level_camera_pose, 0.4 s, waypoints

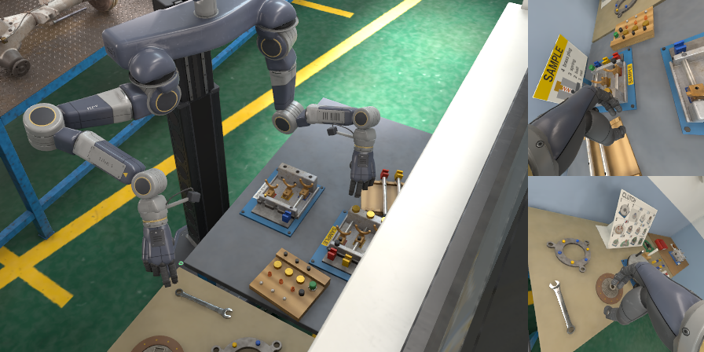R -256 1136 790, 0 100 0, 18 0 -98, 44, tips 16 17 124, 24 76 125, 6 76 126, -10 41 66, -21 39 60. L 272 1268 1198, 0 99 13, 9 -13 99, 27, tips 15 -26 124, 24 -67 125, 6 -68 126, -10 -40 66, -22 -39 60. Base. Camera 1358, -1 71 70, 100 2 0
R436784447500600500518500402044t500500500i500500500m500500500r500500500l500500500 L568817550500599513509487599027t500500500i500500500m500500500r500500500l500500500 B500500500

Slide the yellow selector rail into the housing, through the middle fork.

L584817555493599513453485587027t500501500
